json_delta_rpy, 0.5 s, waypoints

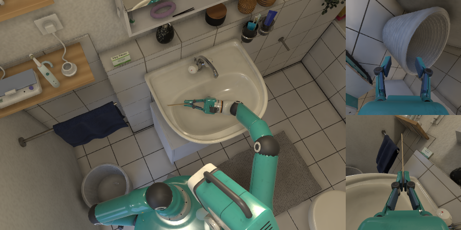R 499 230 936, -22 97 -3, 78 20 59, 1. L -41 419 354, 14 52 -84, 21 81 54, 60. Camera -1 115 2135, 33 12 -94, 35 -94 0

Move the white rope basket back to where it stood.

{"right": {"position": {"x": 0.4, "y": 0.1, "z": -0.2}, "rotation": {"roll": 0.0, "pitch": 0.0, "yaw": -0.1}, "grip": 0.00}, "left": {"position": {"x": -3.8, "y": -6.6, "z": 7.1}, "rotation": {"roll": 0.1, "pitch": -0.1, "yaw": -0.1}}}
